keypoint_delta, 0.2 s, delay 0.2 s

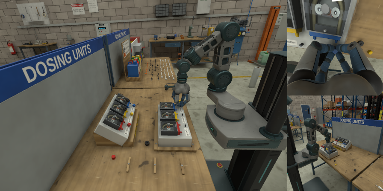R 222 514 840, 1 100 0, 64 -1 77, 13, tips 0 -16 155, 17 0 157, 0 16 157, -16 0 158. Base. Camera 612, -2 46 89, 100 5 0

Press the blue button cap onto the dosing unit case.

R500499500494500493506500507t500495500i505500500m500505500r495500500 B500500500
